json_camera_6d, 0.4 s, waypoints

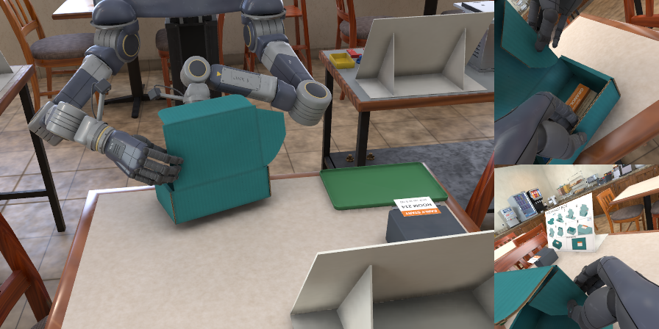R -153 -11 1062, 83 23 51, 40 40 -83, 13, tips 16 37 121, 21 63 124, 4 67 125, -12 75 121, -27 66 109. L -127 12 1233, 4 87 50, -6 -49 87, 0, tips 18 -42 124, 20 -55 125, 4 -50 125, -11 -46 120, -27 -51 109. Base. Camera 1428, -4 -87 -50
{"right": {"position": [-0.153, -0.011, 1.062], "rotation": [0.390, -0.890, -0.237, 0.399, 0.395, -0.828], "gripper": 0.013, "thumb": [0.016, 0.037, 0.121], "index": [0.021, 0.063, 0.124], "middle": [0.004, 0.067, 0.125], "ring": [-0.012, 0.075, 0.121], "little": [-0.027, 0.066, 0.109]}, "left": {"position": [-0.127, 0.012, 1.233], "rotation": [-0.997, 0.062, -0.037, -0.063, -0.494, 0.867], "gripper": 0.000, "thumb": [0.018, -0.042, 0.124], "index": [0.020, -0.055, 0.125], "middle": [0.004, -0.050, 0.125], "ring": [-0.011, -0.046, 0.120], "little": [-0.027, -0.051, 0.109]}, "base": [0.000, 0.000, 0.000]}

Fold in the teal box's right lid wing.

{"right": {"position": [-0.150, -0.011, 1.060], "rotation": [0.390, -0.890, -0.237, 0.291, 0.363, -0.885], "gripper": 0.000, "thumb": [0.016, 0.052, 0.116], "index": [0.020, 0.050, 0.121], "middle": [0.005, 0.057, 0.122], "ring": [-0.012, 0.070, 0.120], "little": [-0.027, 0.062, 0.109]}, "left": {"position": [-0.127, 0.012, 1.233], "rotation": [-0.998, 0.061, -0.035, -0.061, -0.495, 0.867], "gripper": 0.000, "thumb": [0.013, -0.075, 0.105], "index": [0.019, -0.035, 0.115], "middle": [0.005, -0.041, 0.120], "ring": [-0.011, -0.046, 0.120], "little": [-0.027, -0.051, 0.109]}, "base": [0.000, 0.000, 0.000]}
